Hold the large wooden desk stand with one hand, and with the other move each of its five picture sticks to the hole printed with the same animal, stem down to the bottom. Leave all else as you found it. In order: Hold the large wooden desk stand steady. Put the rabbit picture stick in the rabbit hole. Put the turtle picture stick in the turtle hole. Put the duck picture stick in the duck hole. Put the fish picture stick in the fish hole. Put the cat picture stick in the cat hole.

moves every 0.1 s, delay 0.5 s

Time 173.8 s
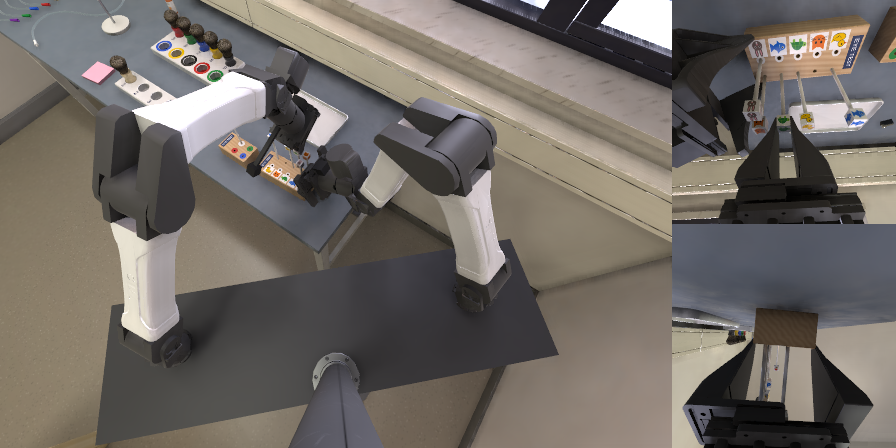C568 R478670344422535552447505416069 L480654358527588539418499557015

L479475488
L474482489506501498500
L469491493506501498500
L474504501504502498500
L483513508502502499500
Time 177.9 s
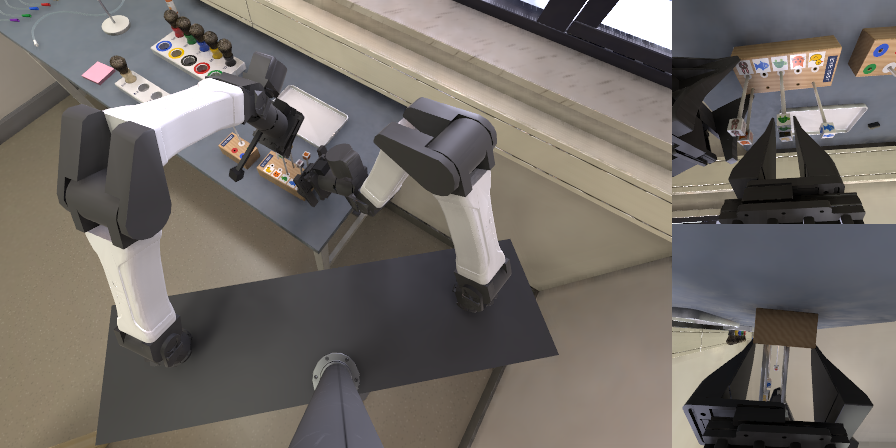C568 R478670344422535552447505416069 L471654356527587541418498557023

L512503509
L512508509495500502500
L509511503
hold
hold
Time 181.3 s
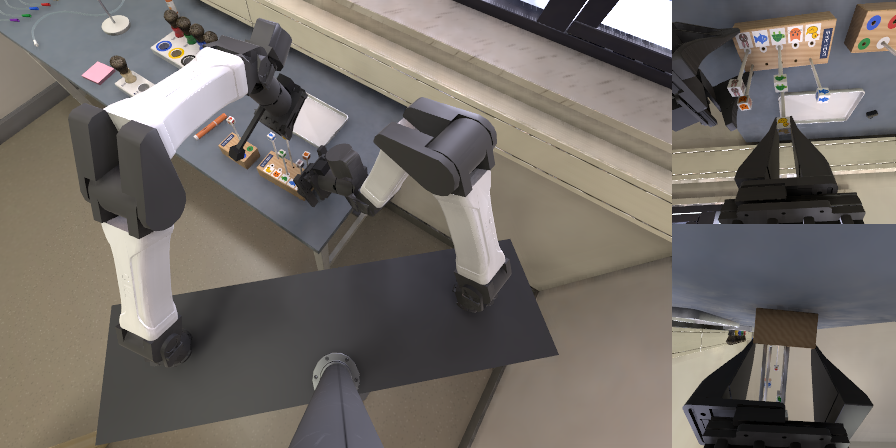C568 R478670344422535552447505416069 L473642361526588540418499557015

L496500504502503499500
L501500501501502499500
hold
hold
L501499496498499499500
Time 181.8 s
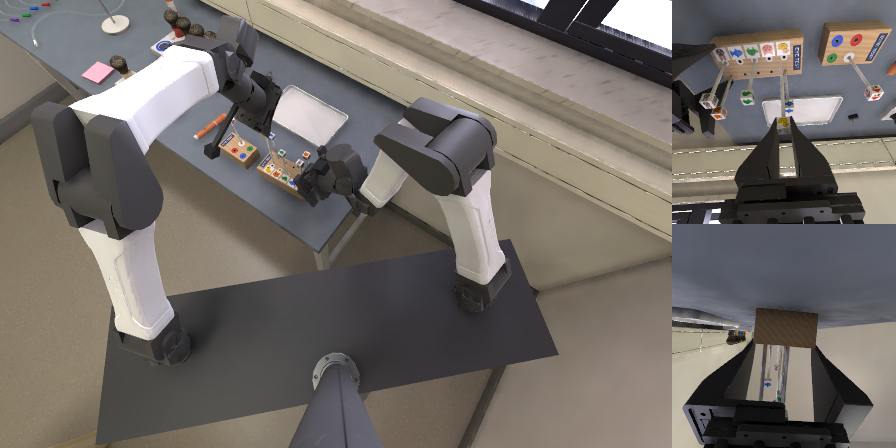C568 R478670344422535552447505416069 L460643363525587542417497556015

L501500493497497499500
L501499494497498500500
L501499496499499500500
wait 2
L501508498498500501500
L502517498496500501500
L501521498495500501500
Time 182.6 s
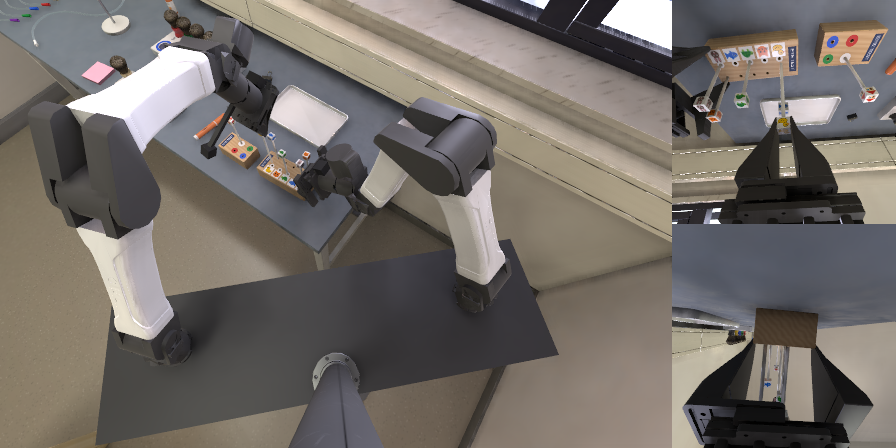C568 R478670344422535552447505416069 L459643364526587542417498556015

L501523498
L501524498495500502500
L500522498495500501500
L498526497496501500500
L495533495497502499500
L499534498499503499500
L504533499502503499500
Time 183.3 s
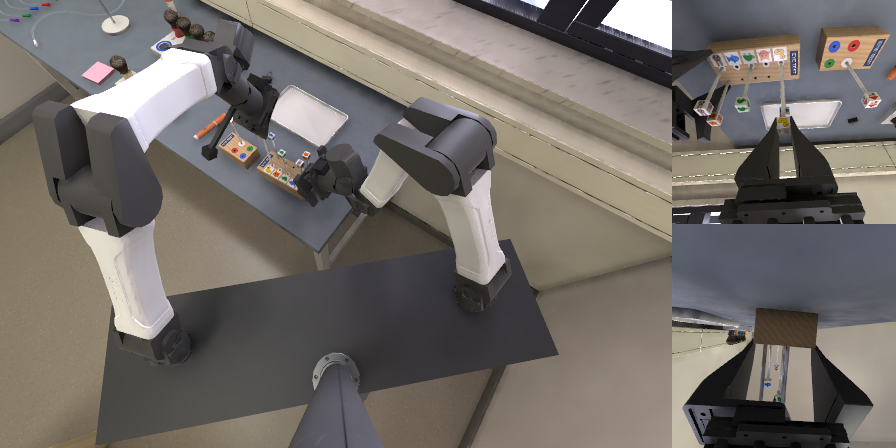C568 R478670344422535552447505416069 L459646363525588540417499556015

L504522500503502499500
L503513501
L502506501503500499500
hold
hold
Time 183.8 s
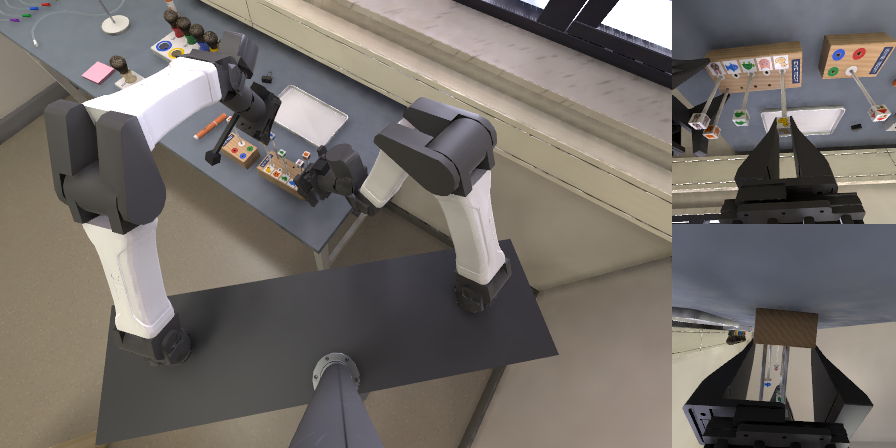C568 R478670344422535552447505416069 L458652363525589539418499557015

L501501499501500500510
L502493501501500500508
L503473503504500499500
L504456504506500498500
L504466499501501500500
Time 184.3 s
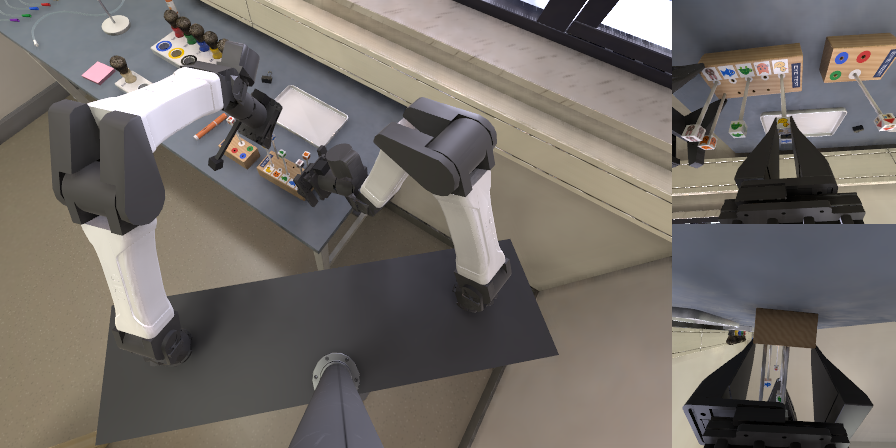C568 R478670344422535552447505416069 L459654363526588541418498557015

L505481496496501501500
L508489501495500502500
L511497507494499503500
L512503510494499503500
L511509511495499503500
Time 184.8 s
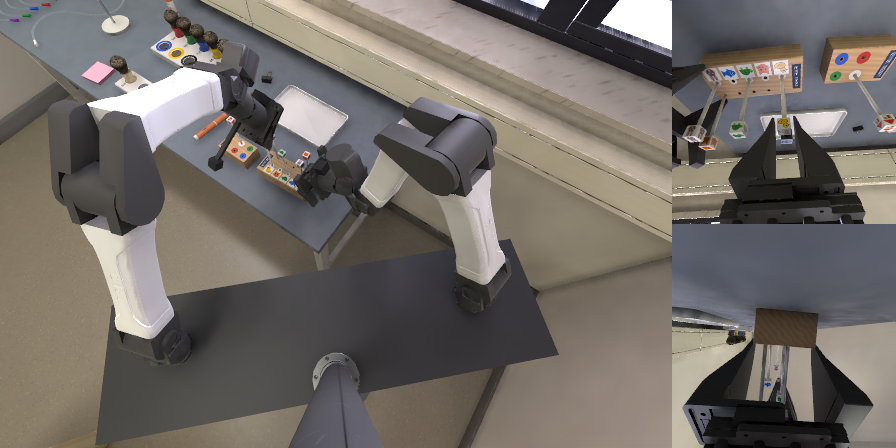C568 R478670344422535552447505416069 L459653362526588540418498557023

L507511505
hold
hold
L501504499498499501500
hold
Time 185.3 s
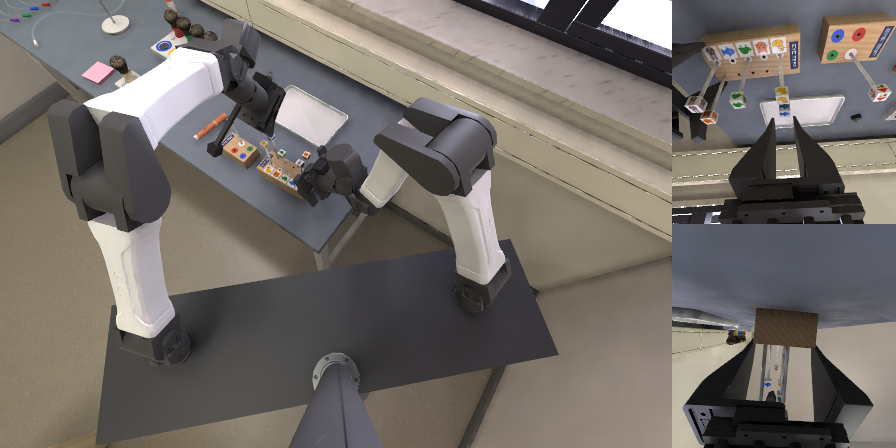C568 R478670344422535552447505416069 L462646367526587541418497557023

hold
L496520501497499500500
L491533502496498499500
L496534506498499498500
L503532509500499497500
L504532506
L504528503499500498497
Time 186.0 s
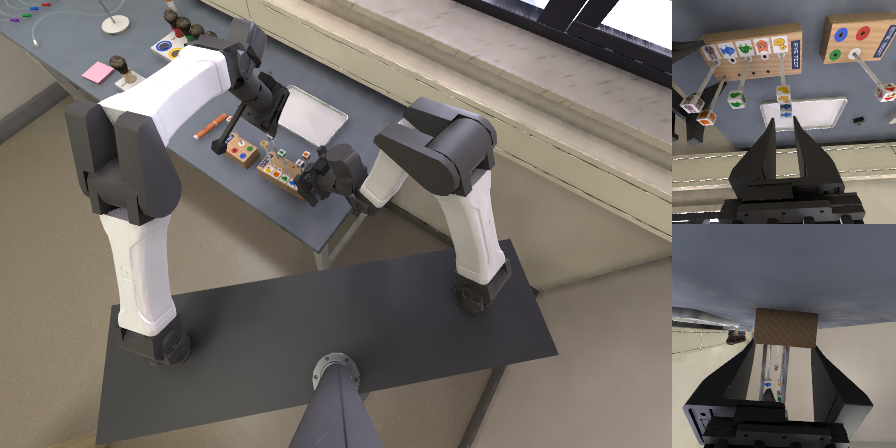C568 R478670344422535552447505416069 L463648367525589539418498557023

L503517502500500499496
L501508501
L499506499499500500497
hold
L499506499499500500497
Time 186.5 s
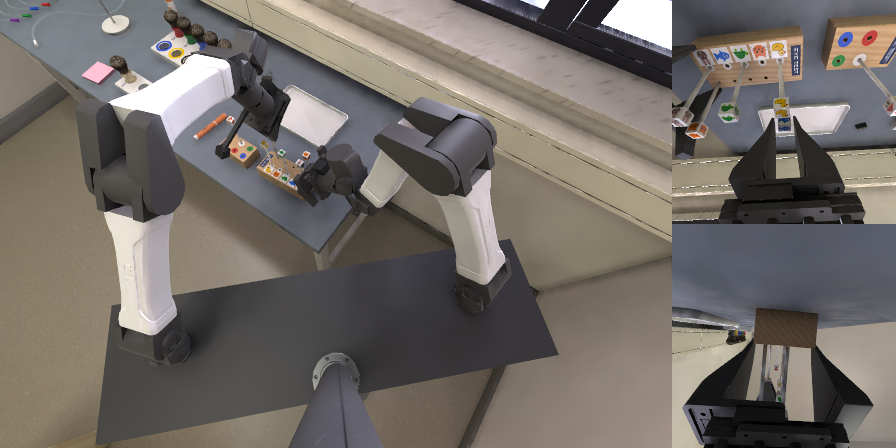C568 R478670344422535552447505416069 L462654369525589539418499557023

hold
hold
hold
L501502501498500500500
L503494502497500501500
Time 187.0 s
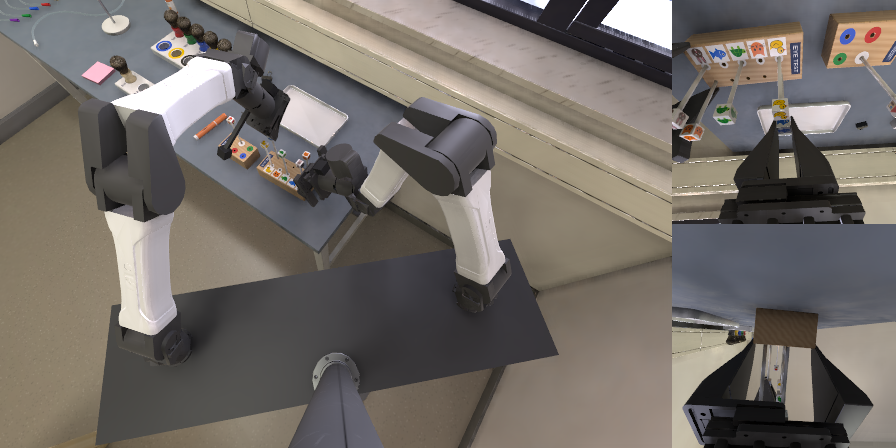C568 R478670344422535552447505416069 L463654369526588540418498557015

L503474501498500500500
L502453499500500500500
L502446497502500499500
L503449494503500499500
L509463488504500499500
L518476483
L532482478506499498500
L543488473505498497500
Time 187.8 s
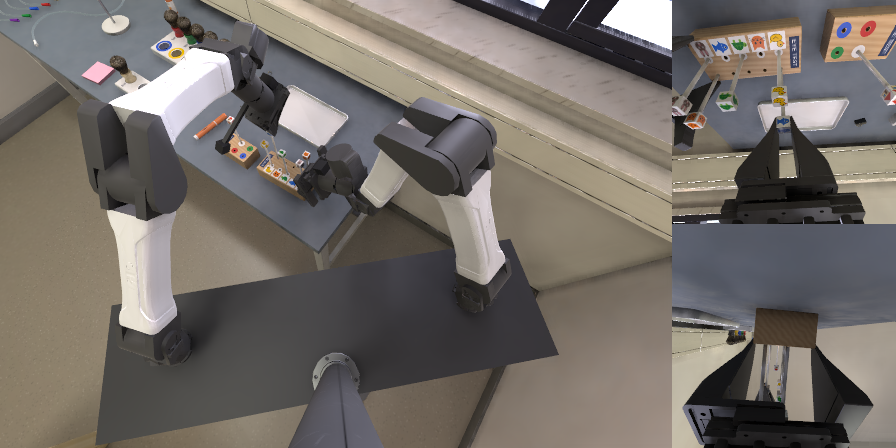C568 R478670344422535552447505416069 L463649370526588539418499557015

L544495471
L539496471
L526494474
L513491478
L504489485
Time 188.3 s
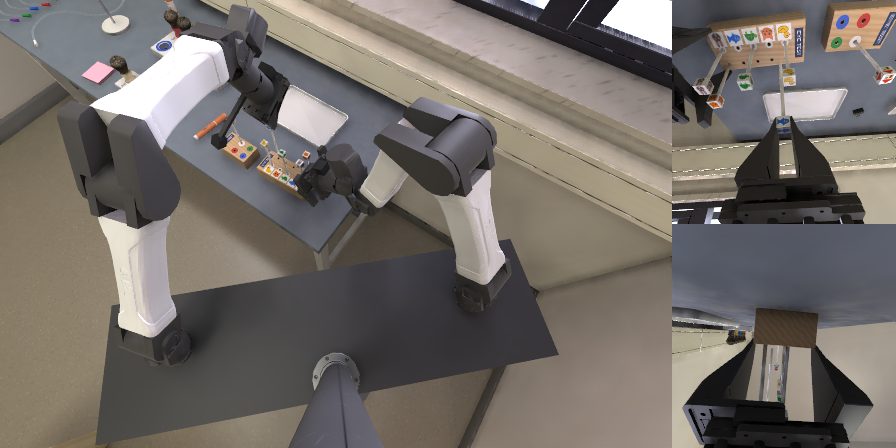C568 R478670344422535552447505416069 L467641366526587541418498558015

L499489492506497498500
L498492498505498498500
L498496501503499499500
hold
hold
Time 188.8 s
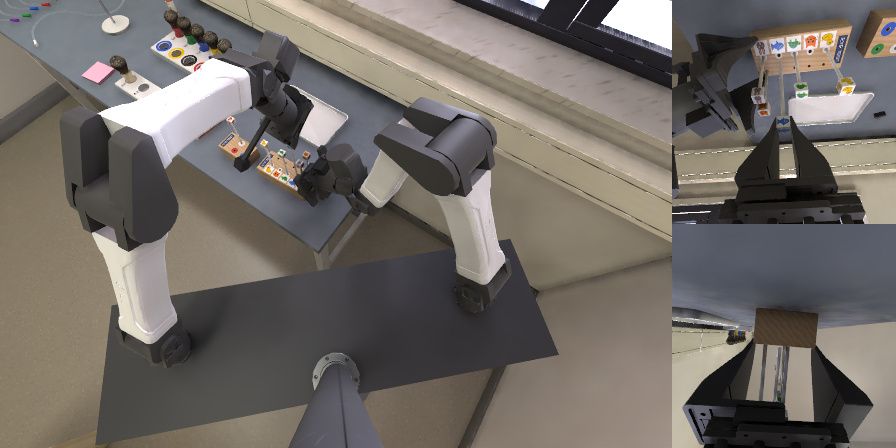C568 R478670344422535552447505416069 L478644354527588540419499558015

hold
L499497503502502501500
L499499503502504502500
L499508502500504503500
L499517501497502503500
L499521500496501503500
L499523500495500502500
L499522500495500502500
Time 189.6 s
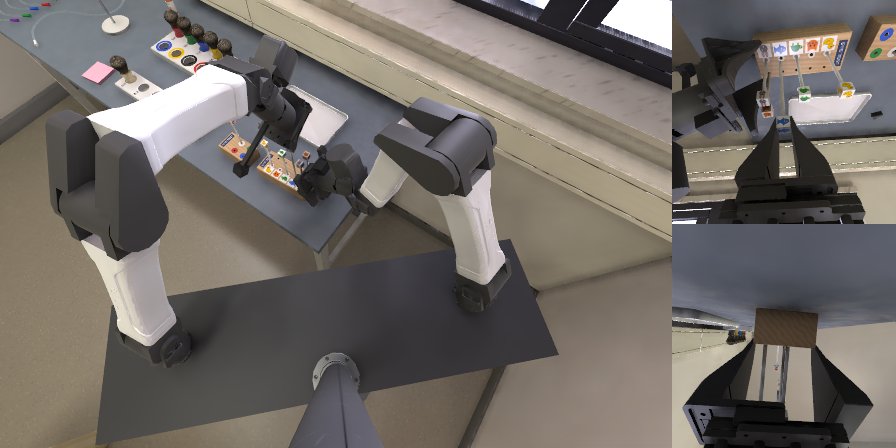C568 R478670344422535552447505416069 L477643352528587541418499557015

L499517500
hold
L500508501498500501500
hold
hold
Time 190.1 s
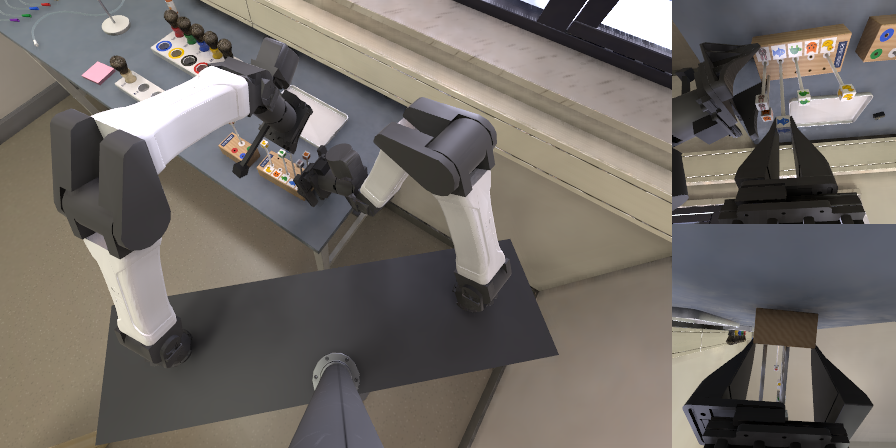C568 R478670344422535552447505416069 L477646352527588540419498559015

L495510501499496500500
L491513502500493499500
L495515504502494498500
L500518505504496497500
L501517504
L501514502504499499500
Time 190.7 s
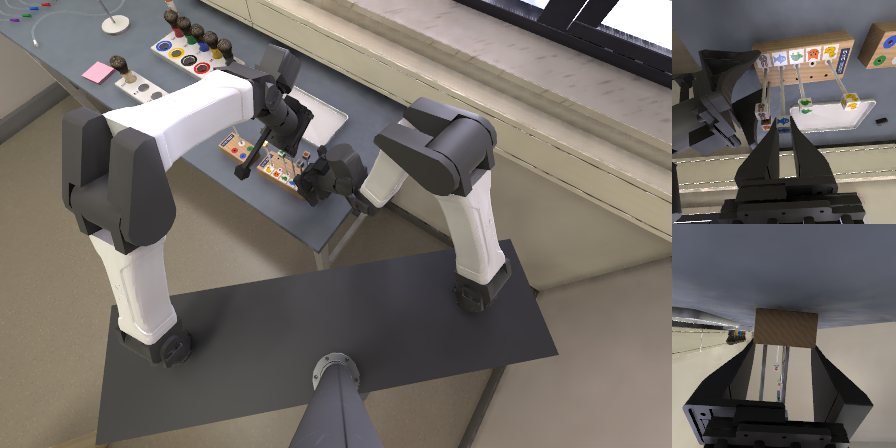C568 R478670344422535552447505416069 L476649352526589538419499559015

L500510502
hold
hold
hold
L501500501501500500508
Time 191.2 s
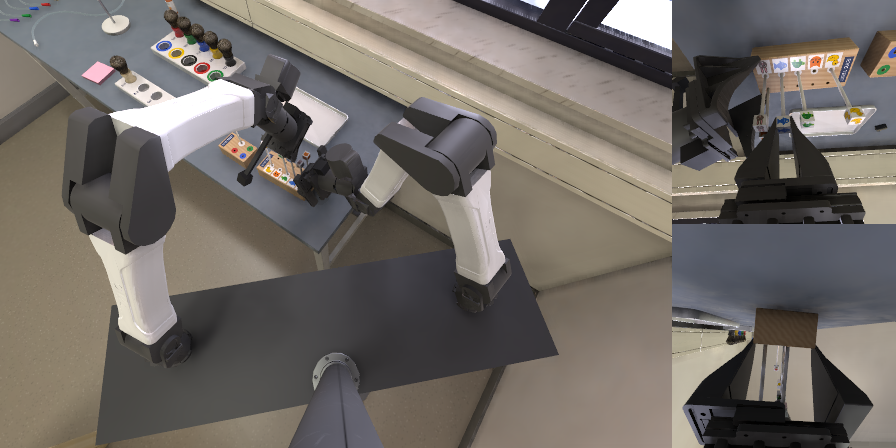C568 R478670344422535552447505416069 L476653352526588539417499556015

L503493501
L504478503503501498500
L505462505504500498500
L504459501503500498500
L505461498501501499500
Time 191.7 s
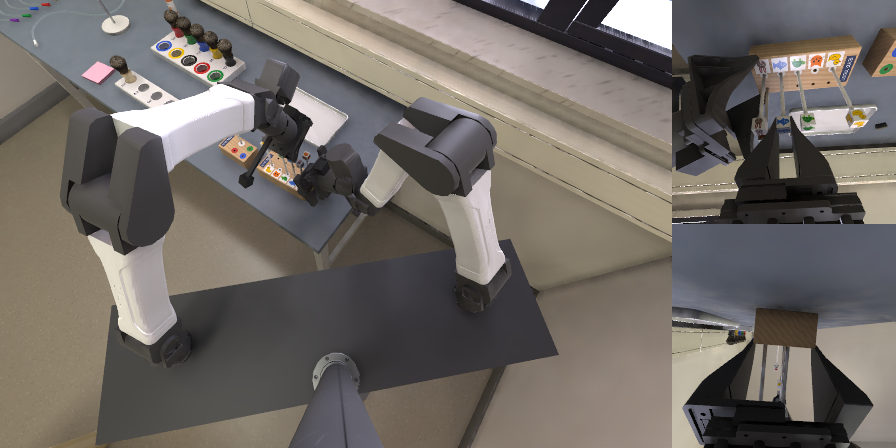C568 R478670344422535552447505416069 L476654352527587541417499556015

L511479494498500501500
L518499491494500504500
L524504493494499504500
L528504498495499503500
L523508500
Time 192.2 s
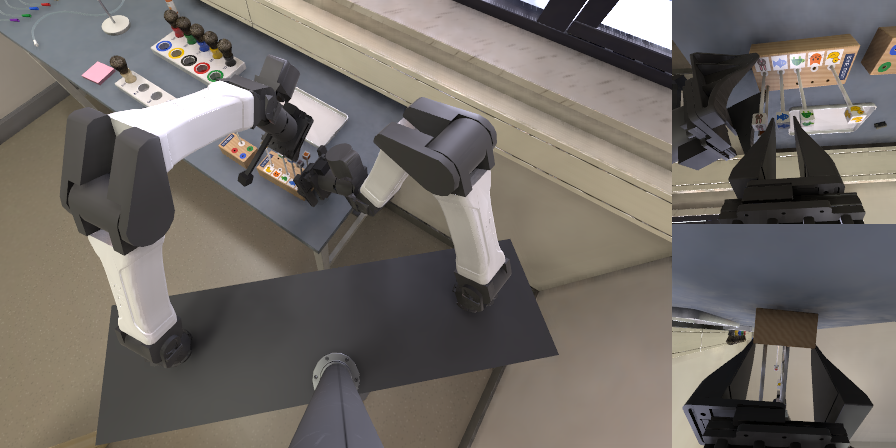C568 R478670344422535552447505416069 L477651353527587541418499557023

L515509500
hold
hold
hold
L501506499
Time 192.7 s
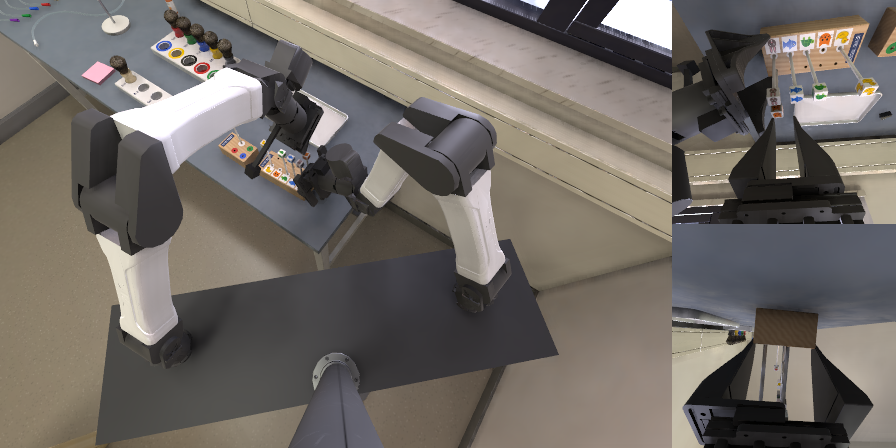C568 R478670344422535552447505416069 L484647352527588540418499558023

L500508500
L495519501498499502500
L490530503497498501500
L494531505499499500500
L499530505500500499500
L499531503499500500500
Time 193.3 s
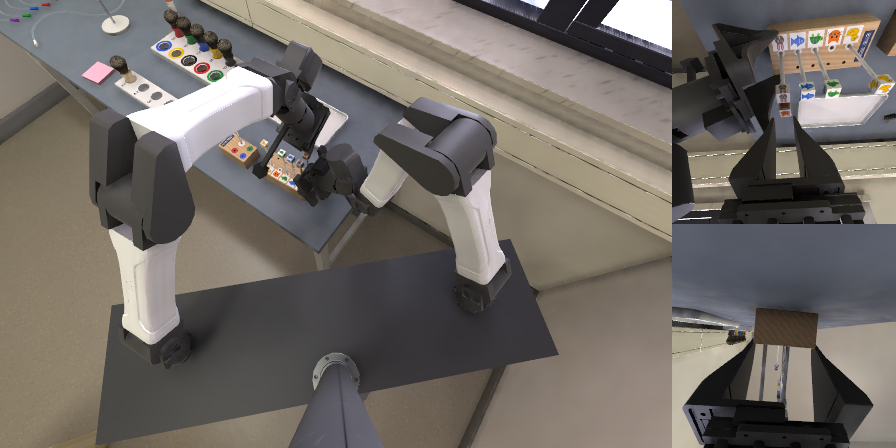C568 R478670344422535552447505416069 L486647352526588539418500557023

L498527503499500501497
L499516503499500500496
L499508502500500500497
L499505500
L499505500499500500497
hold
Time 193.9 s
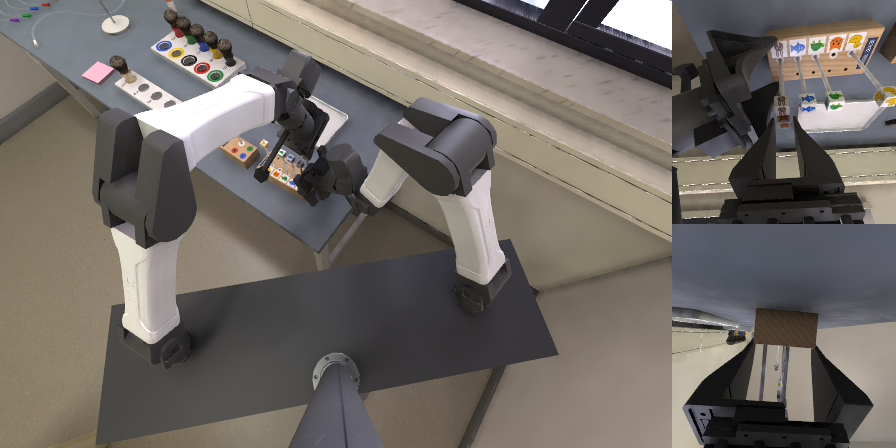C568 R477670344422535552447505416069 L485652353526589538417500556023

L499505500499500500497
hold
hold
L500500502498501500500
L501492503497501500500
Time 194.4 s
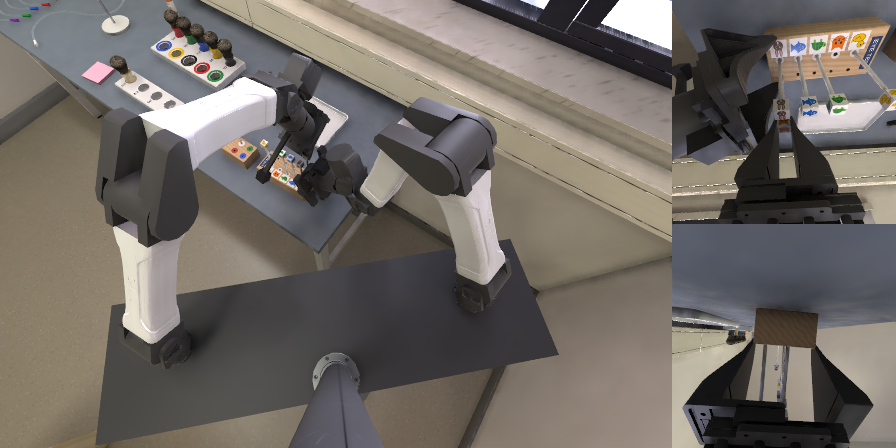C568 R477670344422535552447505416069 L485653353526588539417500556015

L501471503498501499500
L500450502500501499500
L498444500502501498500
L496450499503501498500
L488465501
L478480506504501498500
L466493516503501499500
L455501524
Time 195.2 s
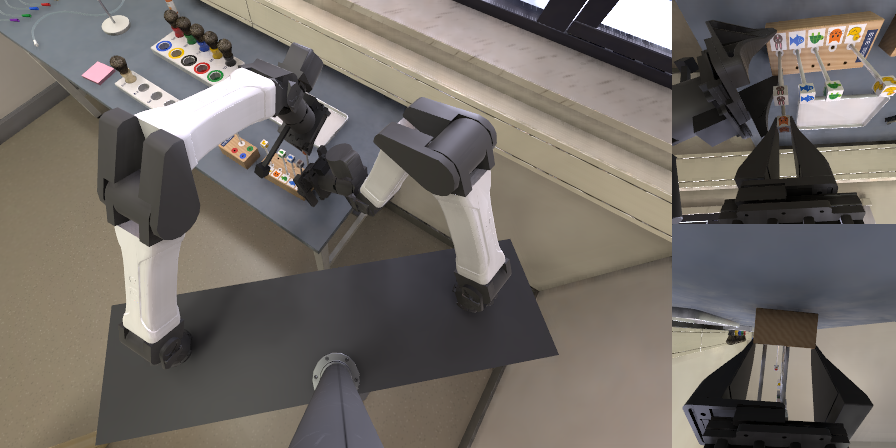C568 R478670344422535552447505416069 L486648354526588538417500556015

L450497525504502499500
L453488522506503498500
L462491513
R501504499 L472495503
L483493497
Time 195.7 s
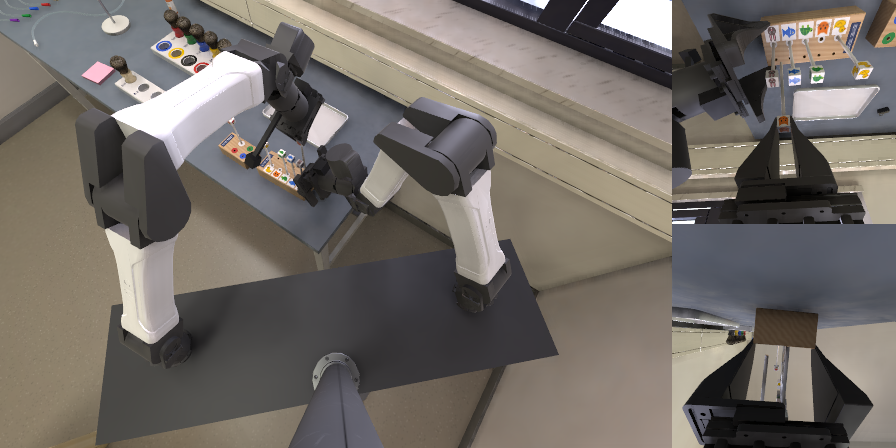C568 R477670344422535552447505416069 L481641356527588540417500556015

L491490496
L497492497504503499500
L501494500503501499500
L501495501
L501495501502500499500
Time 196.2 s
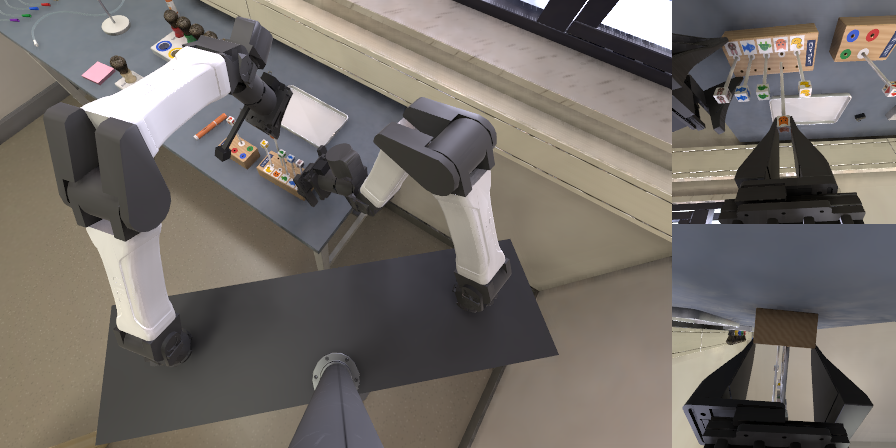C568 R477670344422535552447505416069 L466642361526587541417499555015

hold
hold
L503496500501501499500
L505499499500501498500
L504508498498501499500
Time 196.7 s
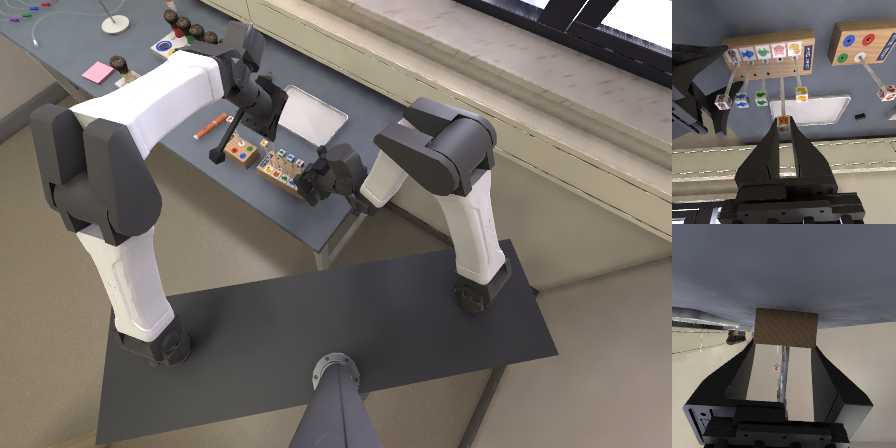C568 R477670344422535552447505416069 L464643360527587541418499557015

L502517498496500501500
L501520498495500501500
L500523498494500502500
L500523498
L500520498
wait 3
L501511495498501500500
L502513493498501499500
L502517497501501499500
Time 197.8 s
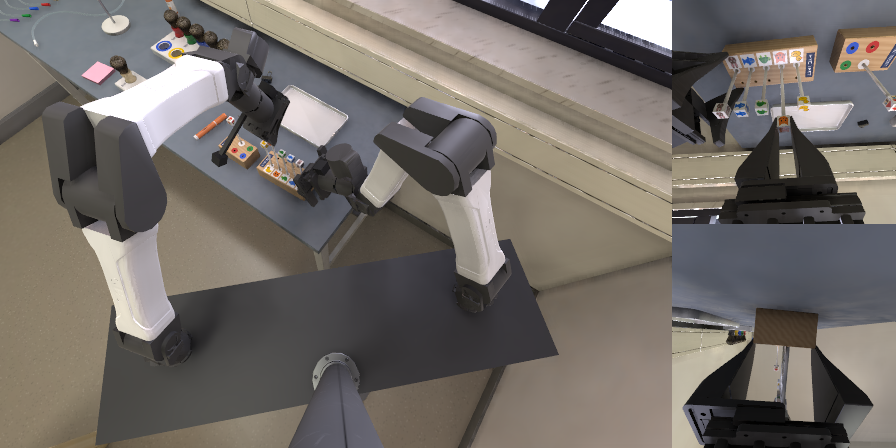C568 R477670344422535552447505416069 L465647359526589538418500557015

L502520501503500499500
L502519500
L501516499
L501511499502500499500
L501507500
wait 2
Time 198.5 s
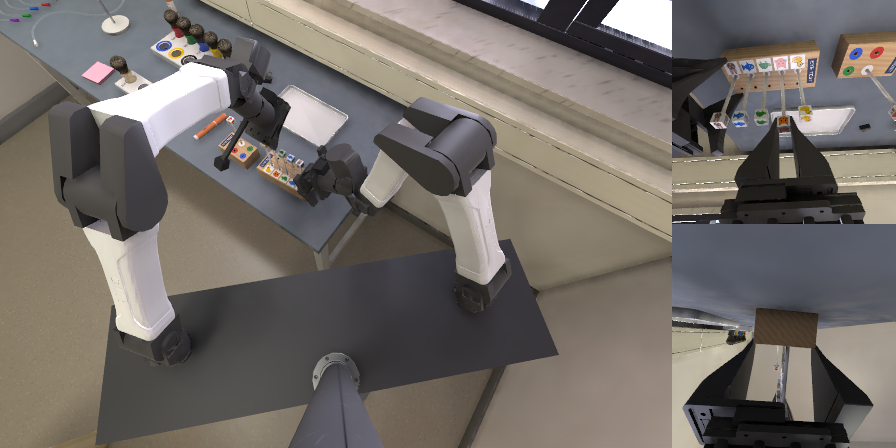C568 R477670344422535552447505416069 L464651359526589538418500557015

R500500500500500500500 L502500500501500500508
R499496500501500501510 L502493500
R499495500 L503477502503500499500
L503462503504500498500
R503492499501499500500 L501455500503501498500
R508488496 L498451495502501499500
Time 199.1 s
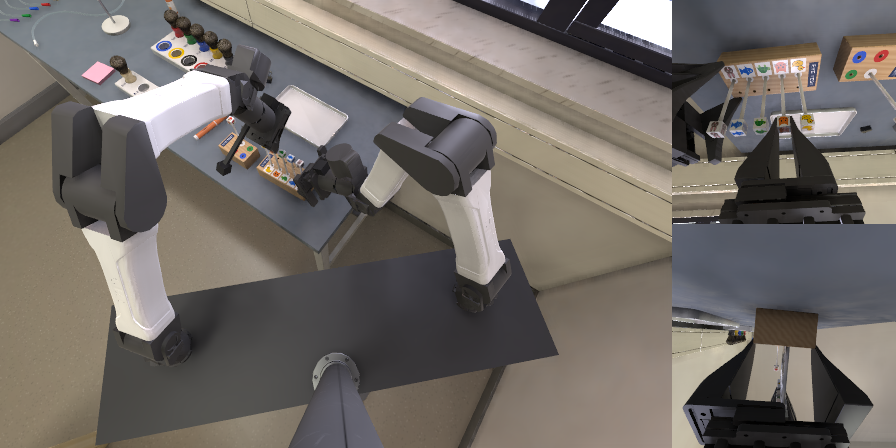C568 R477670344422535552447505416069 L464654359527588539418499557015

R516484491 L493451482501501499500
R524478485 L487456466499501500500
R533472479 L482463455499501500500
R539470475 L480471448500501500500
R537474477 L481481453500501499500
